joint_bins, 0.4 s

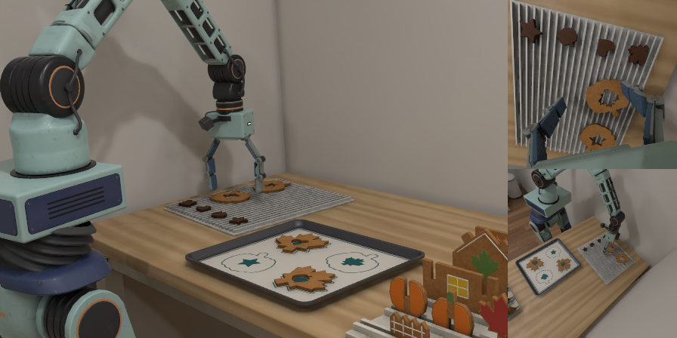R joints -7 47 -5 94 5 39 -12, 560 33 891, -1 0 -100, -20 98 0, 113. Torso joints 429. Base. Camera -763 -1098 1335, 76 61 -23, 62 -79 -7

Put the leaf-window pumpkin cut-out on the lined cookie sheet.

119 138 129 112 128 132 137 210 128 128 128 128
